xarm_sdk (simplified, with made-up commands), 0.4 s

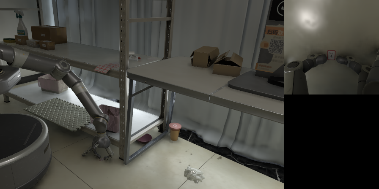R 601 77 3, 0 0 -100, -85 53 0, 24, tips 0 -25 158, 30 125 157, 0 23 160, -30 123 159. Camera 614 -1237 957, 17 92 -36, 99 -16 3
arm.set_servo_cartesian([601.1, 77.5, 3.4, -179.8, 0.0, -121.9])
arm.set_gripper_position(135)
arm.move_thumb(0.0, -24.6, 157.8)
arm.move_index(30.3, 125.0, 156.6)
arm.move_middle(0.0, 22.9, 159.8)
arm.move_ring(-30.3, 122.7, 158.8)

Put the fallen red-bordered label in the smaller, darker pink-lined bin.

arm.set_servo_cartesian([601.1, 77.5, 1.2, -179.3, 0.0, -121.9])
arm.set_gripper_position(120)
arm.move_thumb(0.0, -22.6, 158.1)
arm.move_index(30.3, 126.1, 156.2)
arm.move_middle(0.0, 19.7, 160.8)
arm.move_ring(-30.3, 124.6, 156.8)
